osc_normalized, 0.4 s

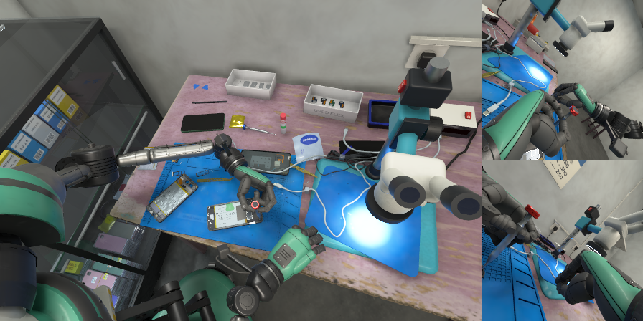R 494 46 50, 61 10 -79, 76 24 61, 0, tips 13 40 123, 21 48 125, 4 50 125, -12 51 122, -28 53 109. L 414 141 82, -52 -84 -15, -85 52 2, 0, tips 18 -38 106, 19 -54 107, 7 -45 63, -10 -43 56, -22 -41 51. Camera 362 -77 694, 13 52 -84, 88 -45 -15

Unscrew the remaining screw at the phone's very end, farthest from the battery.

[0.000, 0.000, 0.000, 0.000, 0.000, 0.000, 1.00, 0.000, 0.000, 0.000, 0.005, 0.006, 0.000, 0.000, 0.000, 0.000, 0.000, 0.000, 0.000, 0.000, 0.000, 0.000, 0.016, -0.004, 0.001, -0.010, -0.008, 0.346, 1.00, 0.000, 0.000, 0.000, 0.000, 0.000, 0.000, 0.000, 0.000, 0.000, 0.000, 0.000, 0.000, 0.000, 0.000, 0.000]
